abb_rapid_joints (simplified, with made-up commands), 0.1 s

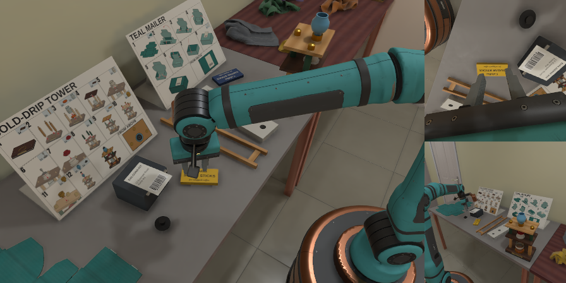R joints -36 1 104 -11 73 79, 573 328 160, 14 -12 -98, 64 77 0, 38. Camera 209 736 821, 42 -55 -72, -80 -60 0
MoveAbsJ [-36.4,0.7,103.6,-10.9,73.4,79.3], v10, fine, tool0;
g_MoveTo 37.8;

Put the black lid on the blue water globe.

MoveAbsJ [-40.5,6.1,101.3,-11.7,70.7,84.2], v400, fine, tool0;
